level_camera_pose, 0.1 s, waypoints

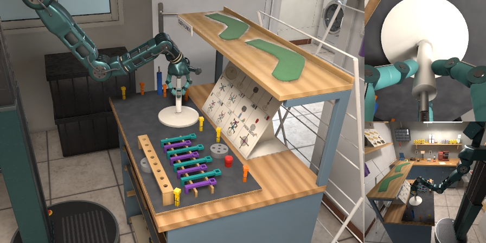R -10 703 1435, -1 100 0, -86 0 -51, 20, tips 0 -19 151, 15 9 151, -16 9 152. Base. Camera 834, 0 51 86, 100 -1 0
R497676609499600500414500449020t500500500i500500500m500500500 B500500500

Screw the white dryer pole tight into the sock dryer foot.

R498676609500600500406500465006t500505498i494497497m508495496
